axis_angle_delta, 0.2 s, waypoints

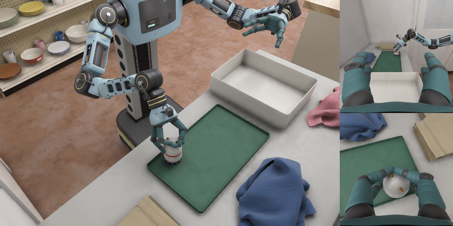R 628 -338 889, 69 -12 -72, -17 -98 0, 0, tips 19 -11 125, 19 3 122, -19 34 131, -19 -34 131. L 545 153 1054, 14 -99 -7, -99 -14 -3, 112, tips 19 66 131, 19 -66 131, -19 -66 131, -19 66 131. Camera 1036 -665 1589, -55 42 -72, 63 78 -2

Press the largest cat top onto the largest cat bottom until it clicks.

right position: 0.1 0.0 -0.9; rotation: 0.16 0.97 0.20 0.2; gripper: 4.3; thumb: 0.0 -1.8 0.7; index: 0.0 3.1 0.9; middle: 0.0 -0.8 0.0; ring: 0.0 0.8 0.0
left position: 0.0 0.0 0.0
